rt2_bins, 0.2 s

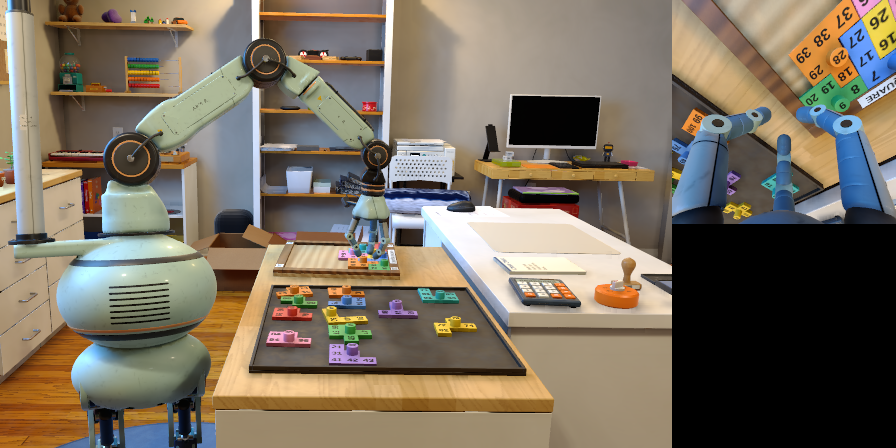R -72 -563 796, 3 4 -100, -3 -100 -4, 34, tips 0 -25 146, 22 12 146, -22 13 146. Base. Camera -1521 -6 1197, 93 -30 -21, -30 -95 2

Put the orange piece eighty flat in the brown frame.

0 100 149 128 126 129 116 193 128 128 128 128 128 128 128 128 128 128 128 128
